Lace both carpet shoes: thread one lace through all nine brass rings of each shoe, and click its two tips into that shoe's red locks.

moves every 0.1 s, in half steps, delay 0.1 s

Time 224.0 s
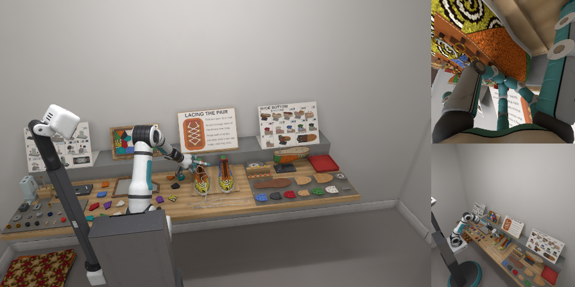C532 R458775617551575543489456589003t500491632i608465633m506507634r494508633l392465633e418657517

R502498499i494502505l506502505
Ri494502505l506502505
Ri494502504
R493498498i495502503l502501501
R483496498
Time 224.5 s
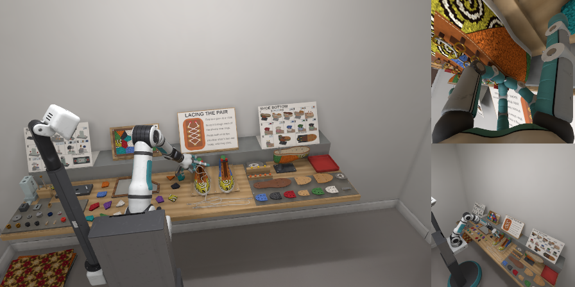C532 R458775617551575543489456589003t500491632i600468640m506507633r494508633l400467640e418657517

R477494498i495501503r503497497
R479490497500500503500i495501503
R485476497499500506500
R492460496499504508500
R495450497496508517500
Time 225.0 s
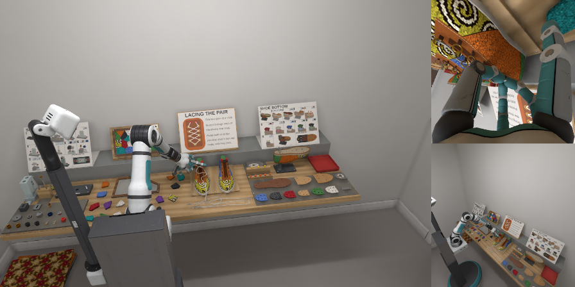C532 R453771617549576542491456589003t500491632i594469643m506507633r494508633l404469643e416655514

R493446495493512526500
R492436499496520532500m497495496r503496497
R490420500499536540500t500504498i499501500m496496496l496498497
R491404502506552545500t500505497m496495495r504496496
R494396505517568543500i498501501
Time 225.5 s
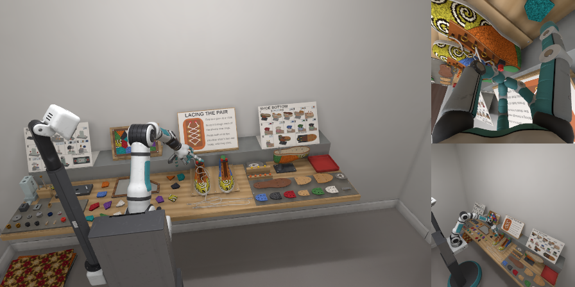C532 R450757616536587533517459590003t500491632i593470644m506507633r494508633l404469643e418651508

R499394506525578536500i497501501m495495495r504495496
R502394506533584530500t500504497
R501398507539582522500
R499410506543576514500
R500422503543570508500
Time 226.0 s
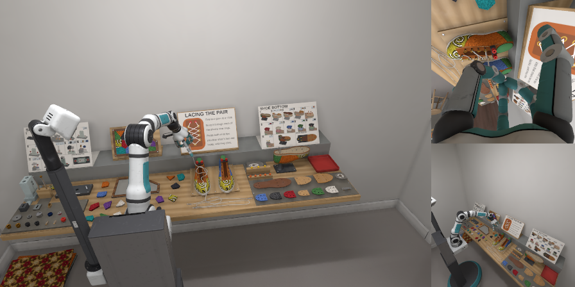C532 R449727619532588535583456535003t500491632i589471645m506507633r494508633l404468642e417646497

R500430503545564504500
R500434503547560503500
R500438503547554503500
R500444503545548501500
R498456501538538502500
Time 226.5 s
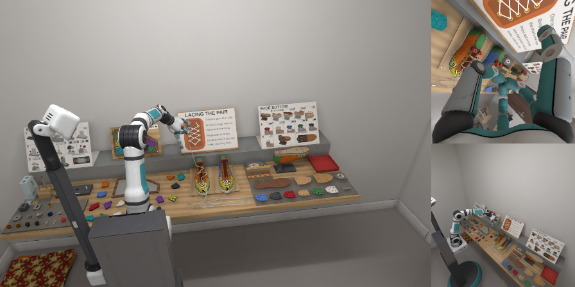C532 R449709620551572546586460468003t500491632i589471645m506507633r494508633l404468642e414643491

R500468500528528503500
R502480499518518503500
hold
Rt500503499m495496496l497499498
R502498499t500502499m496497496r503496496l496499498
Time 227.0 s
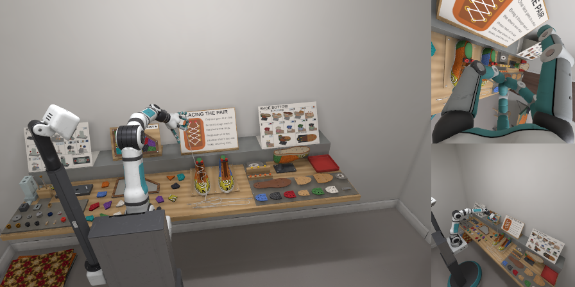C532 R449703621559564549578469446003t500491632i589471645m506507633r494508633l404468642e413643490

Ri501499500
hold
hold
R502506493493492495500i501500500l501500500
R500516487484482490500
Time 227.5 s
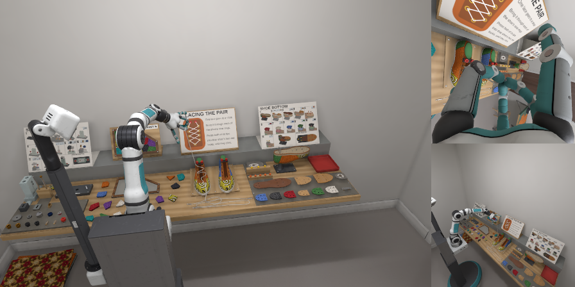C532 R449702621559564549578469446003t500491633i590470645m506507633r494508633l401467640e413643490

R500524482473472483500l502501501
R499534477464464478500l504502502
R499544470453452471500t500503498m496496496l505502503
R498554466446442467500t500504497r504495495l505502503
R498558463442434465500l505501502
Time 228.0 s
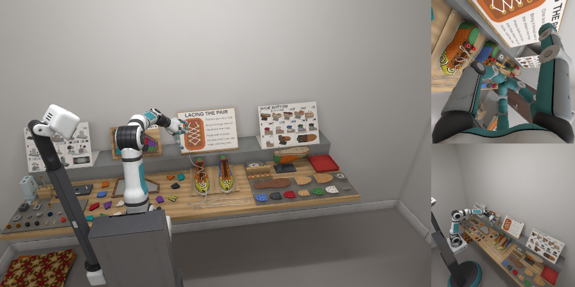C532 R449711616557568547581444482003t500491633i591471645m506507633r494508633l405469642e413643488

R497560461439432464500l503501501
R497560461439430464500i499500500m496495495l503501501
R497562461441428466500
R497562461442426468500
R497560461443426469500
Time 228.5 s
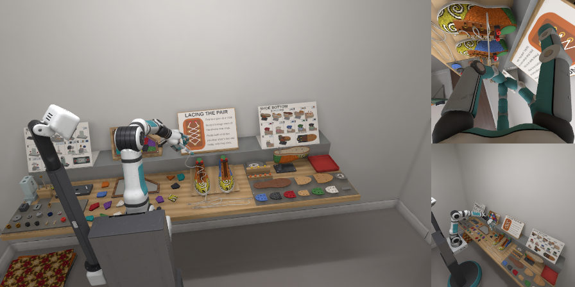C532 R447729605551575542538437567003t500491632i590471645m506507633r494508633l411471645e413642486

R497560461443426469500
R495562460445424471500
R497562461444422473500
R498562463446422472500
R501564463448422475500
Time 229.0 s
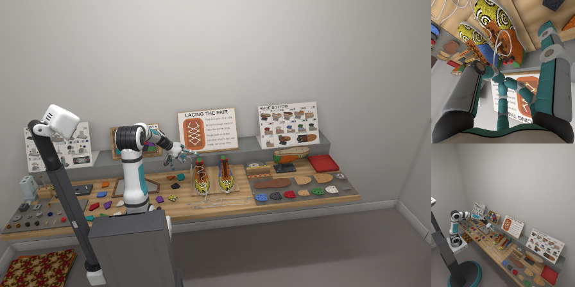C532 R446746595545582535465481592003t500491632i590471645m506507633r494508633l411471645e414642487

R501566463450422477500
R505570465452422480500
R506572466455424480500
R509574467456424482500
R512576467458424483500
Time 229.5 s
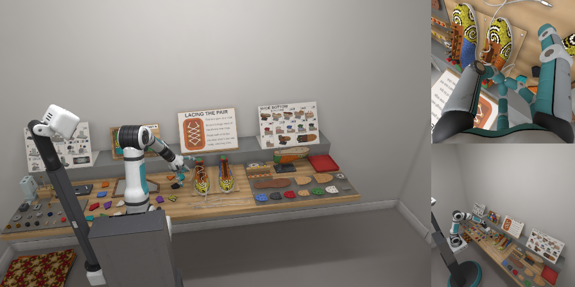C532 R446766586540587528414526543003t500491632i590471645m506507633r494508633l411471645e415644493

R513576469459424485500
R510574468459424485500
R510570471463430487500
R510564471468438490500
R512560467476452494500
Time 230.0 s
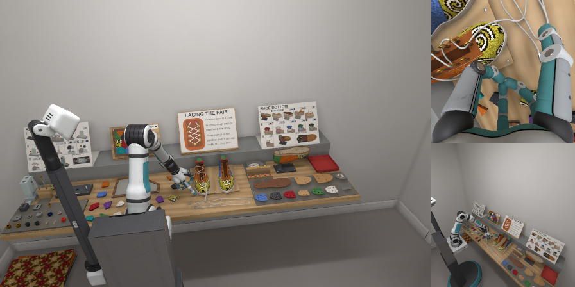C532 R448784579536591521412541474003t500491632i590471645m506507633r494508633l411471645e418648502

R512558464485466497500
R509552464493482498500
R508542465t500503499i499500500m495495495r505495495
R509530470500500500500t500502499r504496495
R510520474m496496496r504496496
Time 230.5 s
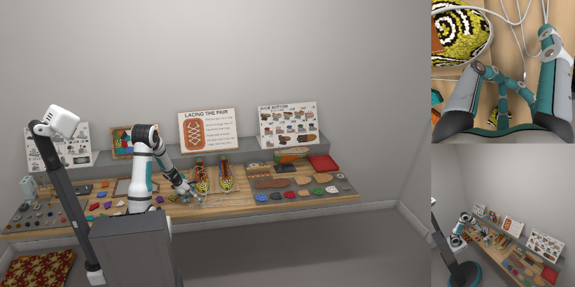C532 R451800569534592518425539447003t500491633i589471645m506507633r494508633l411471645e421653510

R507512481t500502499i501500500m497497497l499500500
R504508483t500502499r503497497
R504504489t500501500i500501500m499499499r501499499l500500499
Rt500500499i499500500m501501500r500501500l501500500
Rt500500499
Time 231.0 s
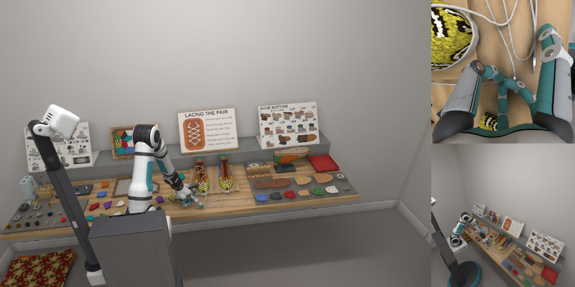C532 R452803566534592518424538447003t500490634i590471645m505506632r493507632l410471645e422653511

Rt500500499m502502501r500502501
Rt500500499m502503501r499502501
Rt500498499m503505501r498504501
Rt500496499m505507503
Rm505508504
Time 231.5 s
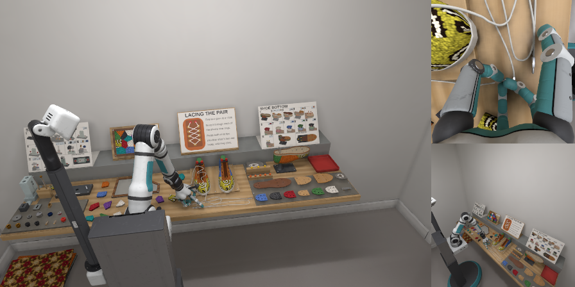C532 R452803566534592518424538447007t500487633i589471645m506506630r491510632l411471645e422654511

Rt500499500m505508504
Rm505508505
Rm505508506r500501501
Rm505508506
Rm505508506
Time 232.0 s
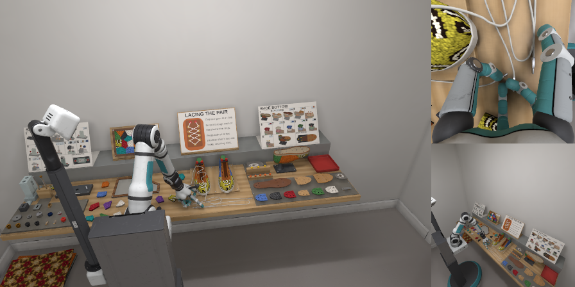C532 R452803566534592518424538447012t500485632i589471645m508509630r491511633l411471645e422653511

Rm505509507
hold
Rm505509508
R500490497m505510508
R502478496m505510508
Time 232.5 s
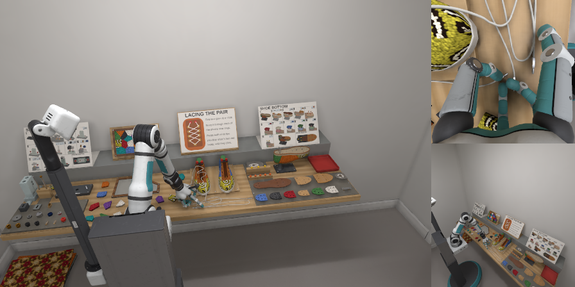C532 R452803566534592518425538447013t500485632i589471645m509510631r491512633l411471645e422653510

R502472496504508502500
R501474494507516505500i503499499m500501500l497499499
R499480493510528510500i513496493m496495496l489496494
R500486490513542513500i516495491m496493495l487496492
R501488486517556517500i515495490l487496492
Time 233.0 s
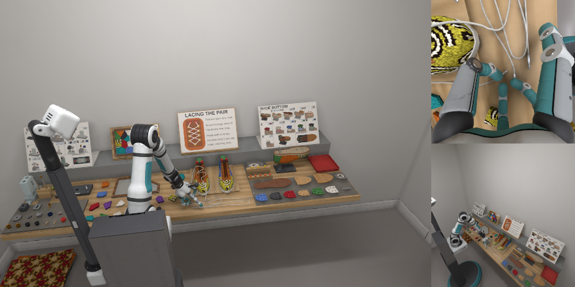C532 R452797564532593518415537462016t500485633i597468641m511516636r491512633l404469642e422650504

R500488484521566522500i511497491m498497498l489497492
R500488484519572523500i508498493l491497493
R501490486516570523500r500500499l493498494
R501494492512560521500
R502498493508548519500
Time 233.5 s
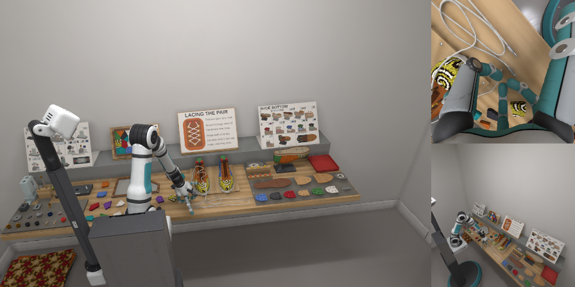C532 R452794561525595516404522519013t500485633i611464630m509512633r491512633l390464631e423648500

R502500496504534515500
R502498499503524510500
R502500499503526510500
R502500499502532512500
R502504499500544516500
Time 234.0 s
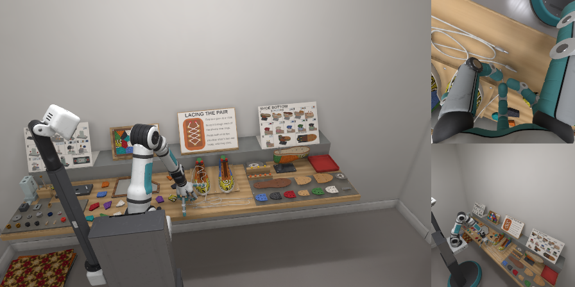C532 R452795560517598514416507553013t500485633i612464630m509512633r491511632l388464630e425648500

R503504500500558518500
R506508501498570520500
R506510501495574519500
R506510501494570518500
R504508502495560512500
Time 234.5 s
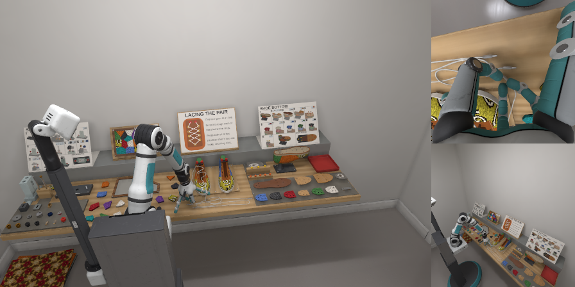C532 R452797561506600505460498591013t500485633i612464630m509512633r491511632l388464630e429651504

R503508500494546508500
R502510499495534507500
R502514499498520504500
R503518497
R500512497500502500500
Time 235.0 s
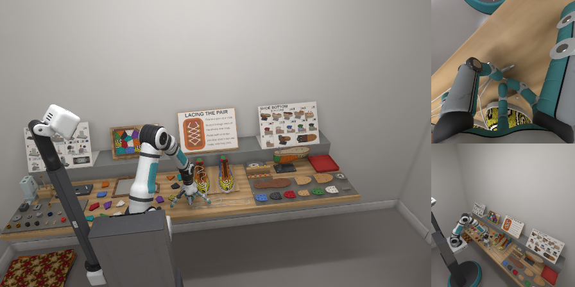C532 R453800561500600500492500600013t500485633i612464630m509512633r491511632l388464630e431653507

hold
hold
hold
hold
R489500496500506500500
R478504495500512497500
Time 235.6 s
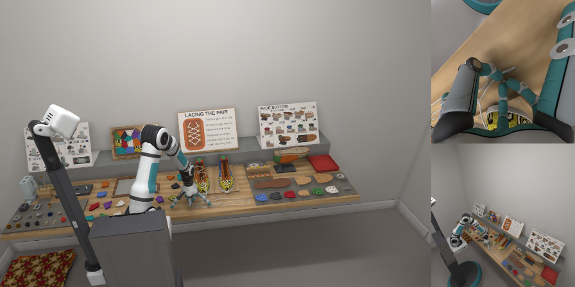C532 R453801561500600500493500600013t500485633i612464630m509512633r491511632l388464630e431654509

R476508496500512497500
R482512497500508500500
R492514496500504500500
R499514498
R502508499
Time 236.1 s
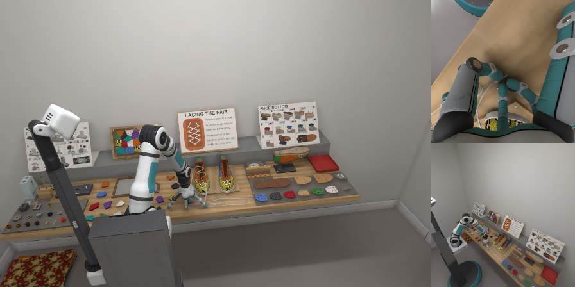C532 R448805560501600499501501600013t500485633i612464630m509512633r491511632l388464630e430655511

Rr500501502
Rr499502503
Rt500502500m499498500
Rt500505500m497496499r501499502
Rt500505500m497496500r502498502
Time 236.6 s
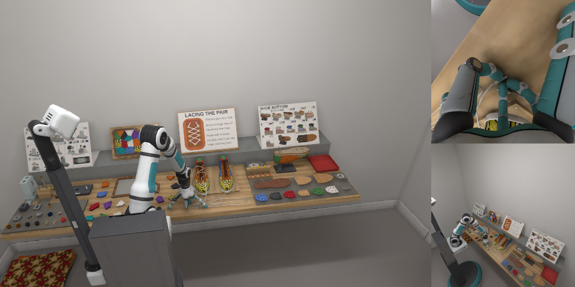C532 R448805560502600500501500600010t500487633i612464630m508511633r493510631l388464630e430655511

Rt500505500m497496500r502498502
Rt500501500m496495500r499501501
Rm495494501
Rt500502498m498498497r501499499
Rt500504497i496501504m498499496r504498498l505501504
